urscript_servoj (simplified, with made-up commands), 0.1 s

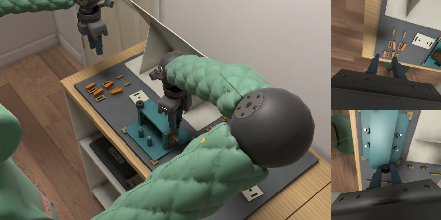R joints 136 19 -126 120 -56 59 143, 589 26 126, 0 -1 -100, 92 40 0, 23. L joints 103 80 -82 128 104 -104 53, 541 420 171, 0 -1 -100, 5 -100 1, 34. Torso joints 490. Camera 109 -620 1033, 39 56 -73, 82 -57 -1
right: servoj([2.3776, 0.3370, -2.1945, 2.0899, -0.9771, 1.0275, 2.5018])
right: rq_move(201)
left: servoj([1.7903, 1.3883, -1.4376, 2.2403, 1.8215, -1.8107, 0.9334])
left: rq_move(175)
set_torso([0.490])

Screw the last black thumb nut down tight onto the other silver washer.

right: servoj([2.3975, 0.3290, -2.2119, 2.0972, -0.9757, 0.9992, 2.5938])
right: rq_move(255)
